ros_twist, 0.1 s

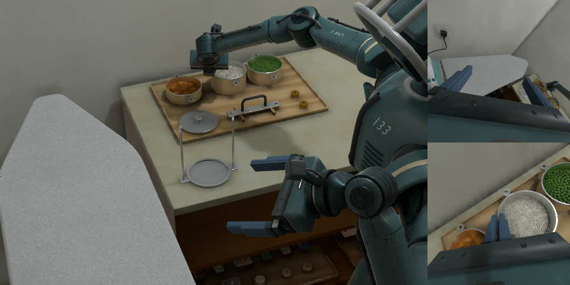R 513 -696 68, 2 -68 -74, -100 -3 -1, 5. L 362 312 450, 84 -37 -40, -27 -92 28, 110. Base. Camera 333 1161 1199, 8 -79 -60, -100 -8 -2

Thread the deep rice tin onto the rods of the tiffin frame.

right_twist: {linear: {x: 0.005, y: 0.009, z: 0.118}, angular: {x: 0.00, y: 0.00, z: 0.00}}
right_gripper: {position: 0.000}
left_twist: {linear: {x: 0.000, y: 0.000, z: 0.000}, angular: {x: 0.00, y: 0.00, z: 0.00}}
left_gripper: {position: 0.110}
cmd_vel: {linear: {x: 0.000, y: 0.000}, angular: {z: 0.00}}
